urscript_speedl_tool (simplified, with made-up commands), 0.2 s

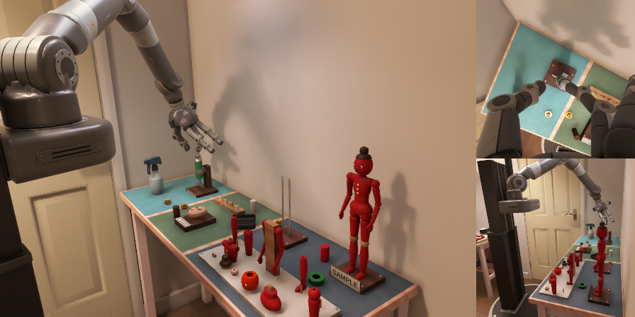R -202 353 1412, 20 95 24, 84 -3 -55, 35, tips 0 -30 175, 30 124 157, 0 28 178, -30 124 157. Base. Camera 1243, -1 28 96, 100 5 0

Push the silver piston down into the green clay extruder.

speedl(in_tool([0.003, -0.012, 0.011, -0.02, -0.67, -0.14]), a=5)
rq_move(195)
set_thumb([0.000, 0.000, 0.000])
set_index([0.000, 0.000, 0.000])
set_middle([0.000, 0.000, 0.000])
set_ring([0.000, 0.000, 0.000])
set_base([0.000, 0.000, 0.00])
